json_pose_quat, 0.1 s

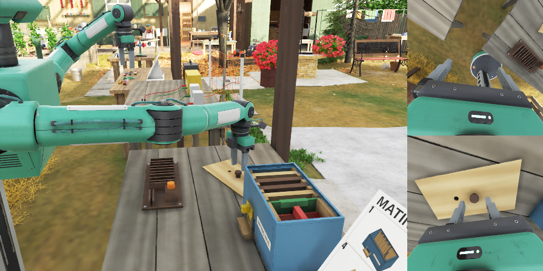R 760 13 60, 0 0 -100, 33 -94 0, 49. L 381 462 381, 0 0 -100, 34 -94 0, 110. Base. Camera 410 -1004 576, 20 92 -35, 98 -21 -1
{"right": {"position": [0.760, 0.013, 0.060], "rotation": [0.001, 0.986, 0.167, 0.000], "gripper": 0.049}, "left": {"position": [0.381, 0.462, 0.381], "rotation": [0.002, 0.985, 0.175, 0.000], "gripper": 0.110}, "base": [0.000, 0.000, 0.000]}

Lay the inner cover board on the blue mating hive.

{"right": {"position": [0.759, 0.014, 0.039]}, "left": {"position": [0.382, 0.462, 0.381], "rotation": [0.001, 0.985, 0.175, 0.000]}}
